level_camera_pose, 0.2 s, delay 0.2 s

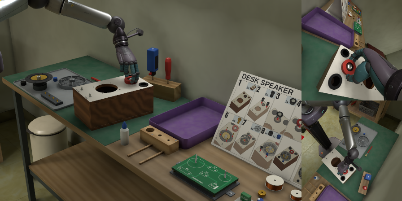R -82 669 1639, 1 100 0, 44 -1 -90, 49, tips 11 14 124, 25 78 125, 7 78 125, -10 43 56, -22 42 51. Base. Camera 821, 0 43 90, 100 -1 0
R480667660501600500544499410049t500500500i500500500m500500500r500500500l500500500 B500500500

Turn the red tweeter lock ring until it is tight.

R479668660500600500543500410069t502490500i499512499m500512500r500498502l501498503
